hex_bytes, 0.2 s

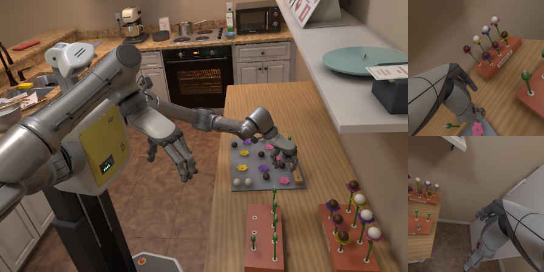R -124 428 577, 0 100 0, 81 0 -59, 104, tips 9 -10 133, 25 112 135, 7 113 135, -11 113 131. L 241 795 975, -1 100 1, -91 -1 41, 28, tips 14 -20 134, 16 -81 135, 7 -47 80, -11 -43 71. Base. Camera 1776, -6 53 85, 99 11 0

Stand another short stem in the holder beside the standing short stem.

8008008008008008000008008008008008008008008008008008008005C47BF87880B8016C6BAD800800800800800800800800800800800800800800800
